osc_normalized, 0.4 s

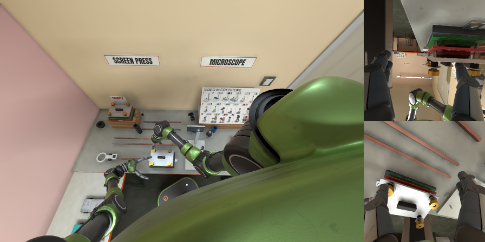R 478 -70 115, 2 -16 -99, 3 -99 16, 126, tips 0 -84 141, 12 74 147, -12 74 146. L 369 100 72, -46 -79 -40, 86 -51 3, 126, tips 0 75 146, 12 -74 147, -12 -74 147. Base. Camera 95 -31 1021, 45 -26 -85, -49 -87 0

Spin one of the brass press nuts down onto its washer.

[-0.128, 0.057, 0.004, 0.000, 0.000, 0.000, -0.93, 0.000, 0.043, 0.013, 0.000, 0.000, 0.000, 0.000, 0.000, 0.000, 0.002, -0.002, -0.001, 0.000, 0.000, 0.000, -0.99, 0.000, 0.000, 0.000, 0.000, 0.000, 0.000, 0.000, 0.000, 0.000, 0.000, 0.000, 0.000]
